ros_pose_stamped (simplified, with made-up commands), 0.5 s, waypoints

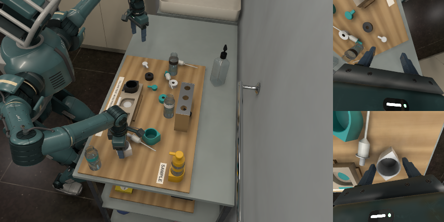R 429 -213 45, 0 1 -100, 19 -98 0, 74. L 370 332 205, 0 0 -100, -76 65 0, 70. Base. Camera 681 -761 1004, -9 63 -78, 98 18 3
right_pose: {position: {x: 0.4288, y: -0.2126, z: 0.0449}, orientation: {x: -0.995, y: -0.097, z: -0.002, w: 0.002}}
right_gripper: {position: 0.0741}
left_pose: {position: {x: 0.3696, y: 0.3321, z: 0.2048}, orientation: {x: -0.421, y: 0.907, z: -0.002, w: 0.002}}
left_gripper: {position: 0.0703}
base: {forward: 0.0000, left: 0.0000, turn_left: 0.000}

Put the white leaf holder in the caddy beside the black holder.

right_pose: {position: {x: 0.4288, y: -0.2126, z: 0.0409}, orientation: {x: -0.995, y: -0.097, z: -0.003, w: 0.002}}
right_gripper: {position: 0.0476}
left_pose: {position: {x: 0.3687, y: 0.3323, z: 0.2056}, orientation: {x: -0.421, y: 0.907, z: -0.001, w: 0.002}}
base: {forward: 0.0000, left: -0.0002, turn_left: 0.000}
